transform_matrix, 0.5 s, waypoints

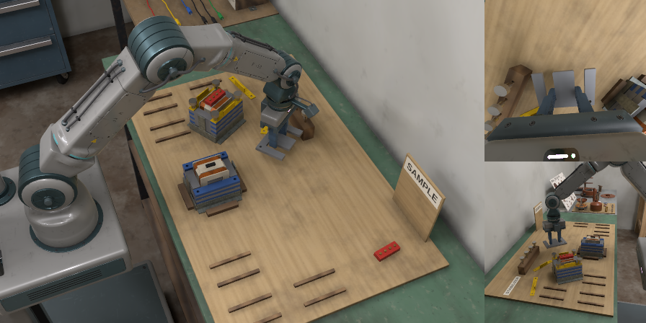R 611 38 82, 0 1 -100, -81 -58 -1, 38. Base. Camera 143 -849 1138, 25 61 -76, 92 -39 -1
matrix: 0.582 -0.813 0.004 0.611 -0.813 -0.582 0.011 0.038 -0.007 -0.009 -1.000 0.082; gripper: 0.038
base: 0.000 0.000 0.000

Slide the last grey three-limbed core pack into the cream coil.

matrix: -0.370 -0.929 0.001 0.559 -0.929 0.370 0.005 0.003 -0.005 0.001 -1.000 0.115; gripper: 0.000
